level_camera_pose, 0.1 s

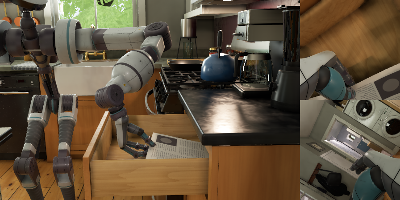R -681 54 998, 93 -6 -35, -36 -3 -93, 119, tips 21 -14 152, 30 130 154, 6 130 155. L -11 438 1129, 88 47 2, 47 -88 -1, 2, tips 21 -46 153, 30 -67 156, 6 -69 155. Camera 1198, 0 22 98, 100 2 0
R330514500593494465464497407119t500500500i500500500m500500500 L497610532588547502547412499002t500500500i500500500m500500500

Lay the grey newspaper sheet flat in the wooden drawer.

L497610532588547502547412499020t500509500i500490498m500491500
